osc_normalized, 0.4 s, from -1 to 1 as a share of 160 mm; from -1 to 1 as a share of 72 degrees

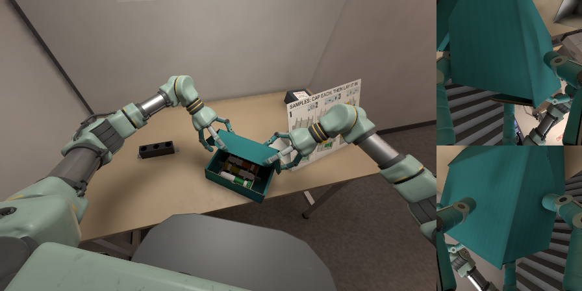R 495 -102 169, -15 67 -73, -93 -34 -12, 99, tips 0 -56 147, 51 25 147, -52 32 146. L 519 80 177, -25 -64 -73, 87 -49 12, 98, tips 0 57 146, 51 -29 147, -48 -28 147. Base. Camera 103 14 665, 63 12 -77, 19 -98 0

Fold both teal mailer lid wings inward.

[0.000, -0.004, 0.009, 0.000, 0.000, 0.000, -0.36, 0.000, 0.000, 0.000, -0.006, 0.007, 0.001, 0.011, -0.022, 0.008, 0.005, 0.005, 0.007, 0.000, 0.000, 0.000, -0.35, 0.000, -0.009, 0.000, -0.008, 0.003, 0.000, 0.000, 0.000, 0.000, 0.000, 0.000, 0.000]
